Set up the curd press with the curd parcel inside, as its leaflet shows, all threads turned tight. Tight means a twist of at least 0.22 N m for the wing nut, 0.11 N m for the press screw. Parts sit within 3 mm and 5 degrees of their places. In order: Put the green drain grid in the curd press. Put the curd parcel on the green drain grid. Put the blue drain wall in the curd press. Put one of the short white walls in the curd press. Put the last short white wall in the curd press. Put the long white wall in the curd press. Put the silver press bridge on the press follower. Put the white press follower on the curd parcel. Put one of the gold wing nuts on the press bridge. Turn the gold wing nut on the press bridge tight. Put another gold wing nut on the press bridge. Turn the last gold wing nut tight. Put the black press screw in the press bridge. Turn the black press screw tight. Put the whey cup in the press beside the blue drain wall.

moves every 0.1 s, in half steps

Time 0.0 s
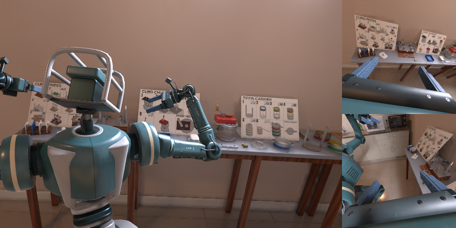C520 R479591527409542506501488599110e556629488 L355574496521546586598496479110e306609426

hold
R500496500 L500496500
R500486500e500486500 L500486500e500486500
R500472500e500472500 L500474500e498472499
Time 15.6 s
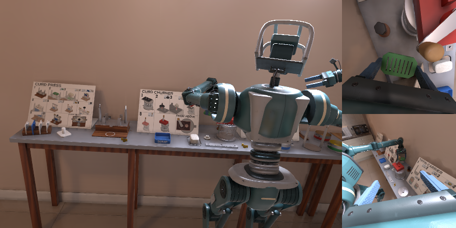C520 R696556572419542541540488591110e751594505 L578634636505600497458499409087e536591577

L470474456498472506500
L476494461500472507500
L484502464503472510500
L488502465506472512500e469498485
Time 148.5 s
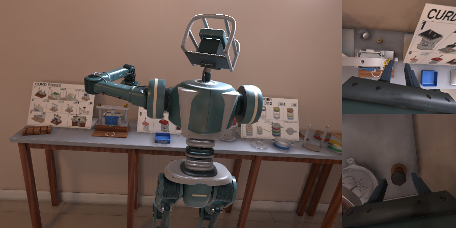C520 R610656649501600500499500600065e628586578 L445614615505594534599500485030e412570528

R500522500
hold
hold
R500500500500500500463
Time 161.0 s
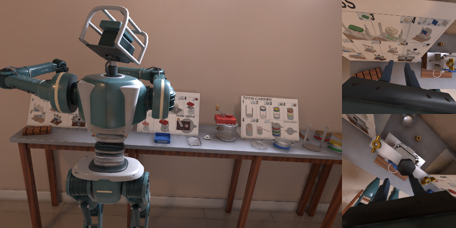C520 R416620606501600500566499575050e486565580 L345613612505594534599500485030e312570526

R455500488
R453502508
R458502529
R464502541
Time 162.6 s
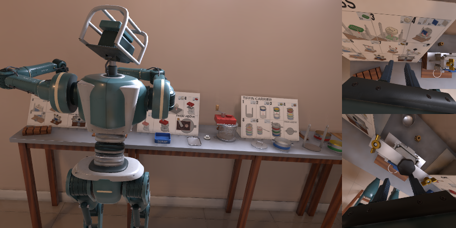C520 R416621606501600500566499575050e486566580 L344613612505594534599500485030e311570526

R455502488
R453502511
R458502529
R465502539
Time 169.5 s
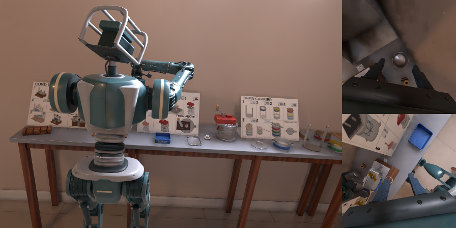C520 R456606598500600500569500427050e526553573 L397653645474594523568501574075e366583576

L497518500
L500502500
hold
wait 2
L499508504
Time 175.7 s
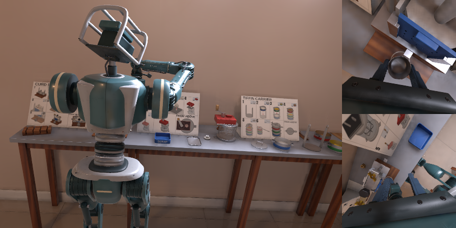C520 R456606598500600500569500427050e526553573 L414662591487594531593501537052e351585570

L499518519
L500512514
L500506507
L502502501
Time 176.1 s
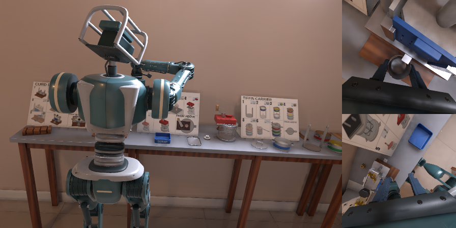C520 R456606598500600500569500427050e526553573 L414665594487594531593501537052e352587570

hold
hold
hold
L500500500498500499514
hold
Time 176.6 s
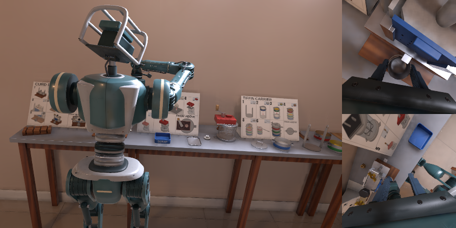C520 R456606598500600500569500427050e526553573 L414665594487594531593500537061e352587570

hold
hold
L500492500
L500476500
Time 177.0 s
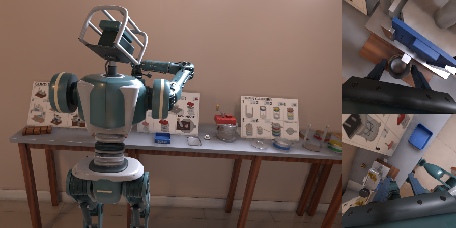C520 R456606598500600500569500427050e526553573 L414663594487594530593500537066e351587570

L500456497
L500438493
L501432478e488460499
L501436454e491464499
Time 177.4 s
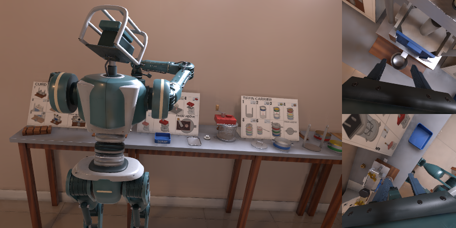C520 R456606598500600500569500427050e526553573 L414650590488594531593500537066e349580570

L501444437e491472499
R500500500 L500450434500500500500e499476502
L499458443e503478500
L501466454
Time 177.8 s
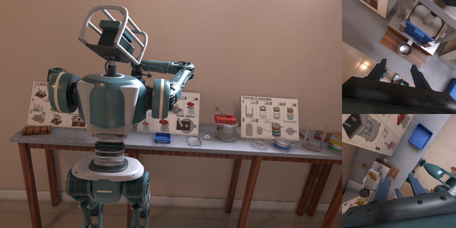C520 R456606598500600500569500427050e526553573 L415639576488594531593500537066e348574569

L501478471
L499492487
hold
hold
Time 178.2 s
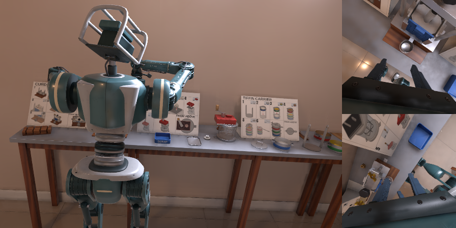C520 R456606598500600500569500427050e526553573 L415637574488594531593500537066e349573569

hold
hold
hold
hold
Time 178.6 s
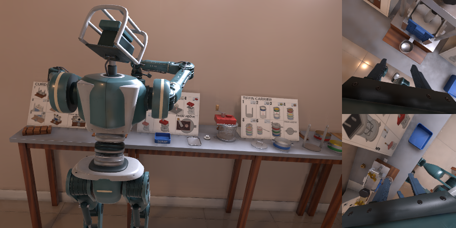C520 R456606598500600500569500427050e526553573 L415637574488594531593500537066e349573569

hold
hold
hold
hold
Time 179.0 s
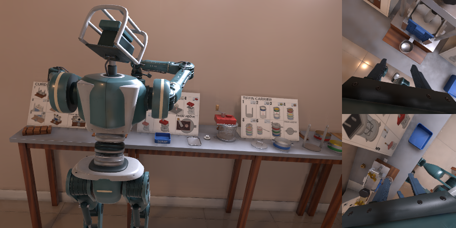C520 R456606598500600500569500427050e526553573 L415637574488594531593500537066e349573569

done
